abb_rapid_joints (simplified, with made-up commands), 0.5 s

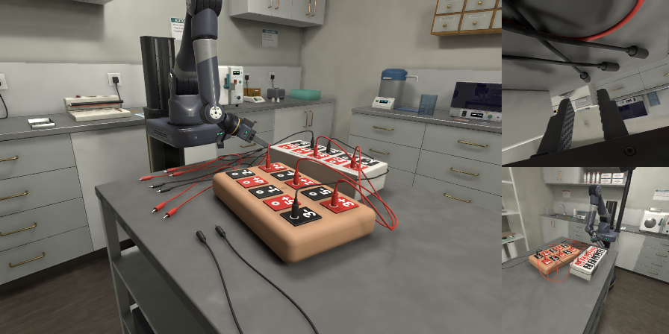R joints 14 52 116 90 57 13, 428 105 901, 31 79 -53, -93 36 -1, 28. Torso joints 549. Base. Camera 1148 -602 1170, -70 63 -34, 66 75 2
MoveAbsJ [13.6,51.7,116.5,90.5,57.5,13.1], v10, fine, tool0;
g_MoveTo 28.3;
Set_torso [549.1];
Set_base [0.0,0.0,0.0];

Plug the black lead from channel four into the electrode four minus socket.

MoveAbsJ [4.9,56.4,112.5,97.5,56.2,12.2], v150, fine, tool0;
Set_base [-0.1,0.0,0.0];
